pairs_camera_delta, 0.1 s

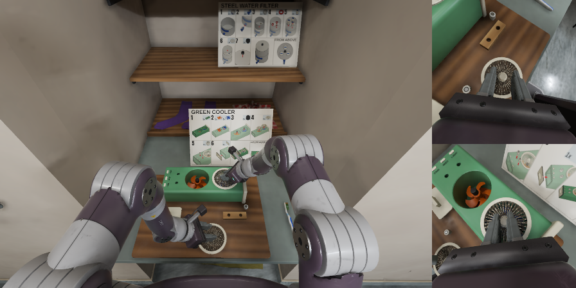R 41 139 865, -50 30 81, 60 -55 58, 16. L -23 328 730, 58 38 72, 40 64 -66, 34. Base. Camera 815, 0 -72 -69

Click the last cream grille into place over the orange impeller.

R: position x=+0 y=-2 z=-2 rotation rx=-0.1 ry=+0.0 rz=+0.1 grip=-16 | L: position x=+0 y=+0 z=-1 rotation rx=+0.1 ry=+0.0 rz=+0.0 | base forward=+0 left=+0 turn_left=+0.0
